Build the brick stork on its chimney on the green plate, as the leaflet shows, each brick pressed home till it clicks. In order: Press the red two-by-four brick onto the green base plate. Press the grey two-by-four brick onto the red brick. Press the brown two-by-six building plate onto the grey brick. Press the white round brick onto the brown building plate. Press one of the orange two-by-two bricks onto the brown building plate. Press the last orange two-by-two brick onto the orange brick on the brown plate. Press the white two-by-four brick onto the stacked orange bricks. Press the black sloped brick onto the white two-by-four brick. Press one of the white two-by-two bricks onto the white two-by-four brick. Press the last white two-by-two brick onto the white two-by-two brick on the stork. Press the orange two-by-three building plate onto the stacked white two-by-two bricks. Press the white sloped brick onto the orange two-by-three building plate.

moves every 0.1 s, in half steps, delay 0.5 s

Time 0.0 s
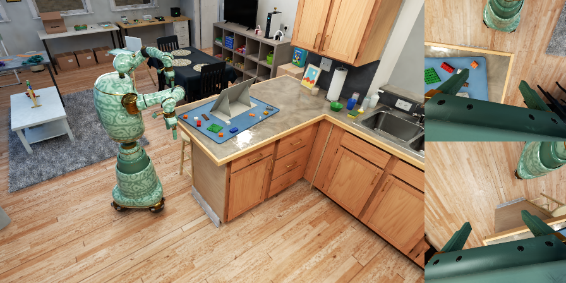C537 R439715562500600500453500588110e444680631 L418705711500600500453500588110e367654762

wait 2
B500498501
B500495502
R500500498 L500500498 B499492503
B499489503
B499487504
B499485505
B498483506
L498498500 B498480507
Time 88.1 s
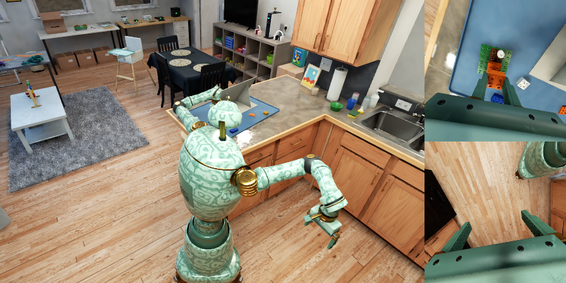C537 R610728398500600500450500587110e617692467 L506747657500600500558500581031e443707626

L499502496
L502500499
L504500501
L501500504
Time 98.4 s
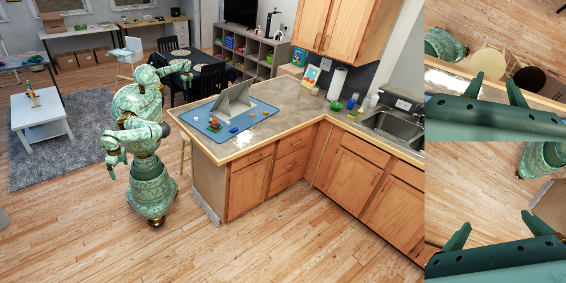C537 R377728494500600500524500597110e430691539 L444744786501600498574500568050e375708773

hold
hold
hold
hold
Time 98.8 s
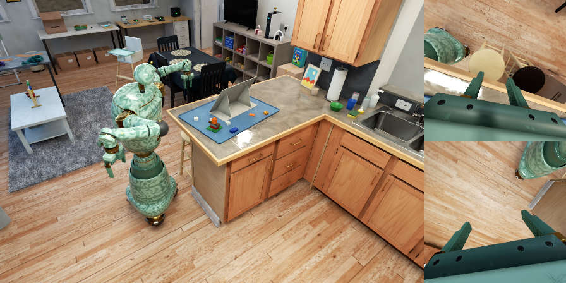C537 R374728497500600500525500597110e427691541 L445744787501600498574500567050e376708776

hold
hold
B499501498
B496503493
B491506485
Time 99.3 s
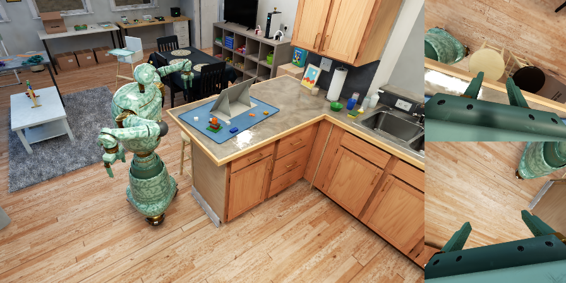C537 R374728497500600500525500597110e427691541 L445744787501600498574500567050e376708776

B486509477
B481513468
B477516460
B473519453
B469522447
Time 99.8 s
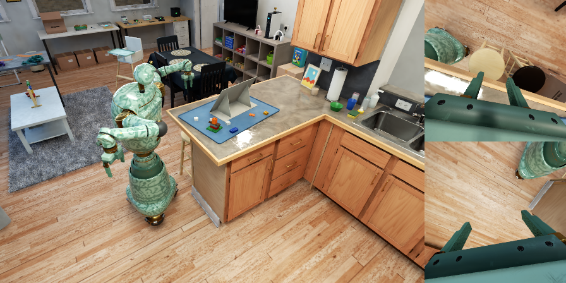C537 R368728498500600500528500596110e423691541 L447744787501600499577500564050e377708778

B465525441
B463527436
B461529432
B459531428
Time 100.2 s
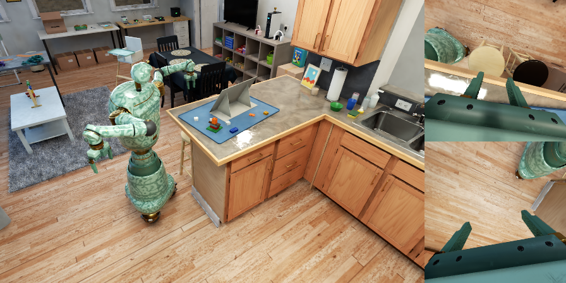C537 R345728507500600500538500593110e404691544 L455744785500600498583500556050e385708784

B457532426
B456532424
B456532424
B457532424
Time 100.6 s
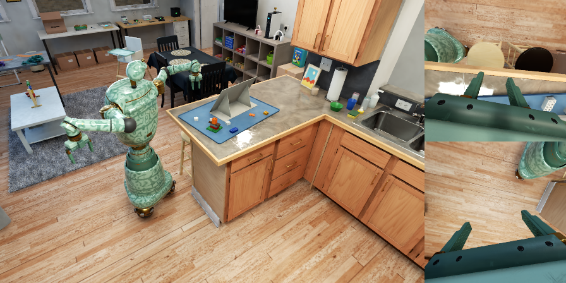C537 R307728528500600500555500584110e372691553 L467744780500600498592500539050e398708792

B458532426
B459531428
B461529432
B463527436
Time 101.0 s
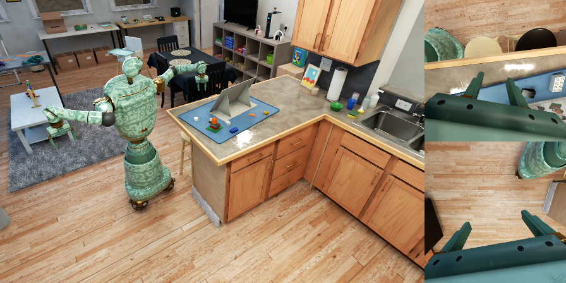C537 R268728562500600500572500569110e336691572 L481744772500600498598500518050e416708799

B466524441
B469522447
B473519454
B477516461
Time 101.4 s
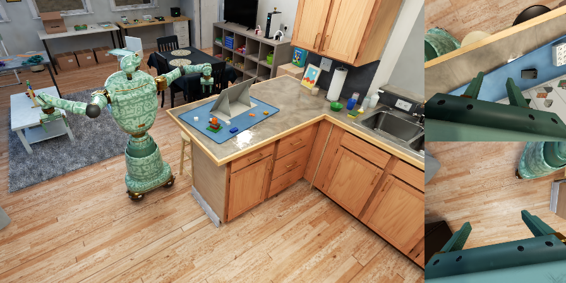C537 R239728602500600500585500552110e308691596 L492744761499600498600500496050e435708801

B481513469
B486509477
B491506485
hold
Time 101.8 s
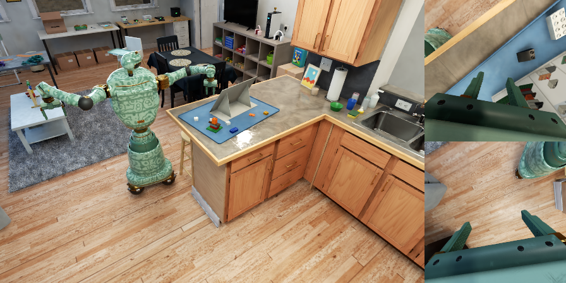C537 R222728638500600499593500536110e290691619 L499744750499600498598501478050e449708800

hold
hold
hold
hold
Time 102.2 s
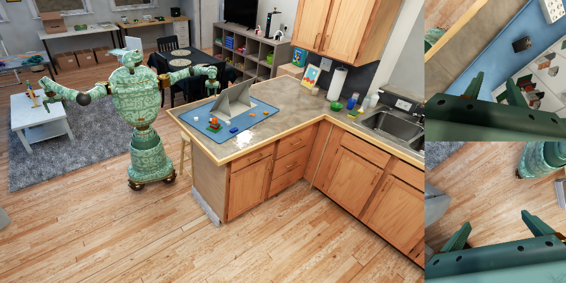C537 R217728651500600499595500531110e283691630 L501744747499600499596500473050e455708799

hold
hold
L511504512500498500500
L526508527500492500500
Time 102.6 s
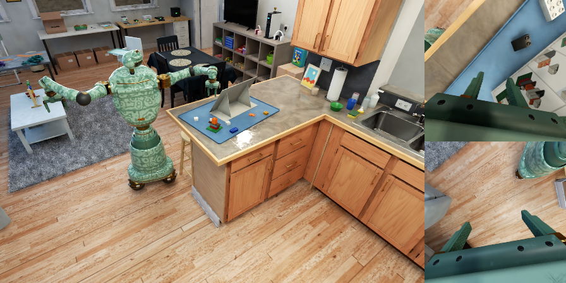C537 R217728651500600500595500530110e283691630 L501744746499600499596500473050e455708799

L546516543500474500500
L561522558500454500500
L574526569502442499500
L582528576502438499500e516518483
L587530581502436499500
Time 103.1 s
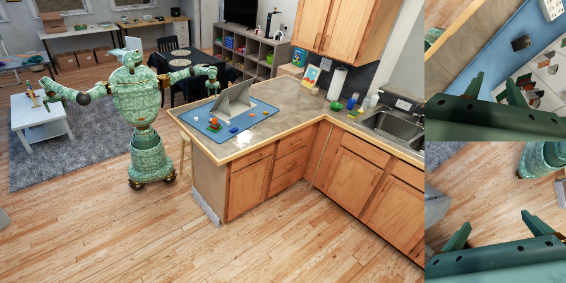C537 R217728651500600500595500530110e283691630 L503745749499600499597501475050e455708799

L584530580502438499500
L577528575504442498500e532494462
L570524567504450498500
L554518550502470499500
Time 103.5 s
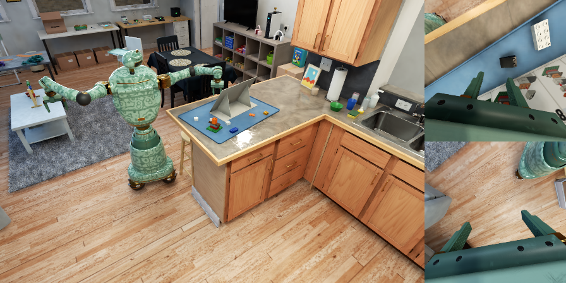C537 R217728651500600500595500530110e283691630 L516750761499600499600501508050e457710797

L536512533
L518504517
L506500508
hold
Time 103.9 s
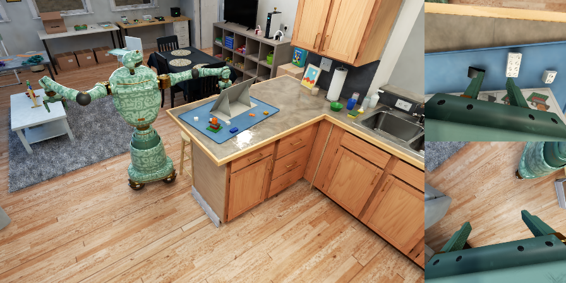C537 R217728651500600500595500530110e283691630 L533756778499600499587501550050e464710788

hold
hold
hold
hold
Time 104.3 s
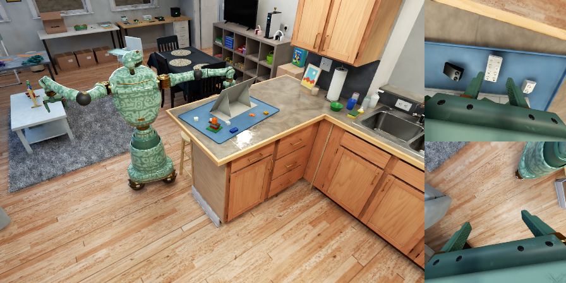C537 R217728651500600500595500530110e283691630 L539758784499600499582501557050e468709782

L491508500501500497500
L484520500
L485534501
L491542500498502501500
L496536500
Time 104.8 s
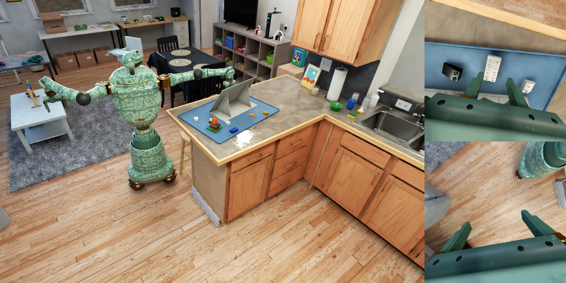C537 R217728651500600500595500530110e283692630 L539758784499600500582501557050e468709783

L497526499
hold
L500502500
hold
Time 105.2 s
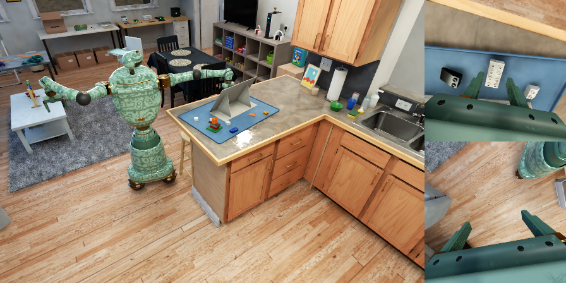C537 R217728651500600500595500530110e283692630 L537765784500600500583500556050e464713787

L500500500
L500500500500500500460
L500500500500500500460
L500498500500500500460
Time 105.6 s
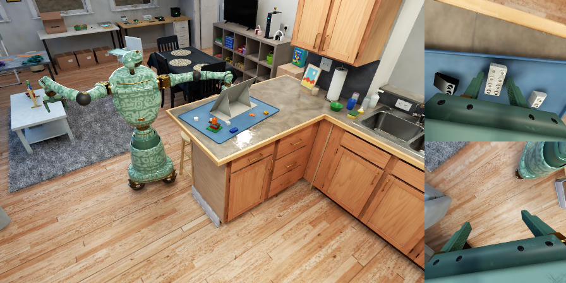C537 R217728651500600500595500530110e283691630 L536769784500600500583500556050e464714788

hold
L498496501
L498482501
L496466497
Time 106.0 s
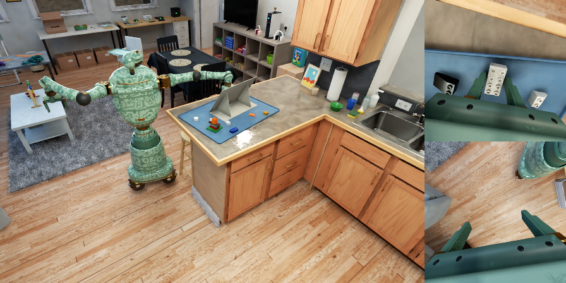C537 R217728651500600500595500530110e283692630 L537769784500600500583500556031e464714787

L487450480500502500500
L474442460500508500500e488484520
L460448433500524500500e481492524
L447462410500544500500
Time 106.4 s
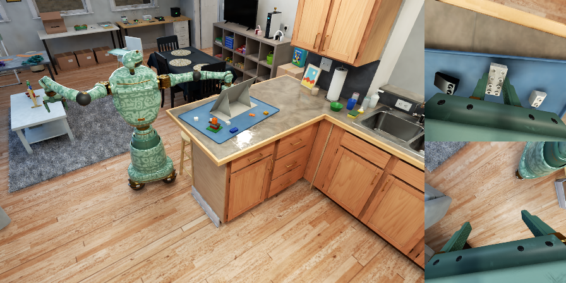C537 R217728651500600500595500530110e283692630 L536767784500600500583500556031e464714788

L437476400501564502500
L432480396499576503500
L432482398499582503500
L431480401498584501500e504496495
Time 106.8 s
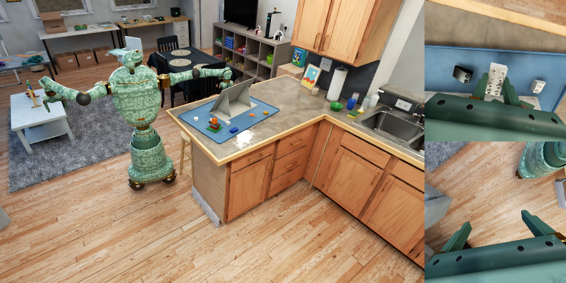C537 R217728651500600500595500530110e283691630 L532756775501600500587499549031e461710792

L428478400498584501500
L428476400499584503500
L426476404499584503500
L426474404499584503500
